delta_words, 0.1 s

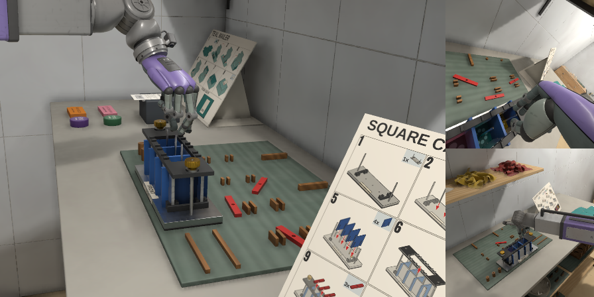R -72 260 909, 0 100 0, 78 0 -63, 13, tips 15 34 122, 24 62 123, 6 62 123, -9 31 78, -19 33 70. Base. Camera 1229, 1 32 95, 100 -4 0

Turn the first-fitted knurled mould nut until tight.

R left 5 away 14 ccw 10 open 1t500500500i500500500m500500500r500500499l501500500 B500500500
